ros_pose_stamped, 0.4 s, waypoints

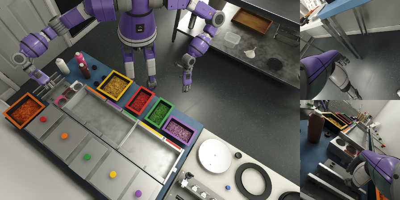R 235 -605 919, 0 0 -100, 72 70 0, 17, tips 15 31 124, 24 63 125, 6 63 126, -10 40 66. L 273 279 750, -25 0 -97, -97 1 25, 96, tips 15 12 123, 21 -106 124, 4 -106 125, -13 -107 122. Base. Camera 921 -136 1894, -43 11 -89, 19 98 3
right_pose: {position: {x: 0.2349, y: -0.6045, z: 0.9187}, orientation: {x: 0.388, y: 0.922, z: 0.001, w: 0.001}}
right_gripper: {position: 0.0175}
right_thumb: {thumb_x: 0.0151, thumb_y: 0.0307, thumb_z: 0.1241}
right_index: {index_x: 0.0237, index_y: 0.0630, index_z: 0.1254}
right_middle: {middle_x: 0.0063, middle_y: 0.0634, middle_z: 0.1255}
right_ring: {ring_x: -0.0100, ring_y: 0.0405, ring_z: 0.0657}
left_pose: {position: {x: 0.2733, y: 0.2788, z: 0.7503}, orientation: {x: 0.700, y: -0.704, z: -0.087, w: 0.088}}
left_gripper: {position: 0.0960}
left_thumb: {thumb_x: 0.0151, thumb_y: 0.0120, thumb_z: 0.1231}
left_index: {index_x: 0.0211, index_y: -0.1057, index_z: 0.1242}
left_middle: {middle_x: 0.0040, middle_y: -0.1062, middle_z: 0.1253}
left_ring: {ring_x: -0.0125, ring_y: -0.1069, ring_z: 0.1215}
base: {forward: 0.0000, left: 0.0000, turn_left: 0.000}

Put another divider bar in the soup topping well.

right_pose: {position: {x: 0.2349, y: -0.6038, z: 0.8977}, orientation: {x: 0.388, y: 0.921, z: -0.001, w: 0.001}}
right_gripper: {position: 0.0173}
right_thumb: {thumb_x: 0.0150, thumb_y: 0.0317, thumb_z: 0.1241}
right_index: {index_x: 0.0243, index_y: 0.0622, index_z: 0.1254}
right_middle: {middle_x: 0.0063, middle_y: 0.0619, middle_z: 0.1255}
right_ring: {ring_x: -0.0101, ring_y: 0.0411, ring_z: 0.0649}
left_pose: {position: {x: 0.2732, y: 0.2789, z: 0.7503}, orientation: {x: 0.700, y: -0.704, z: -0.087, w: 0.089}}
base: {forward: 0.0000, left: 0.0001, turn_left: 0.000}
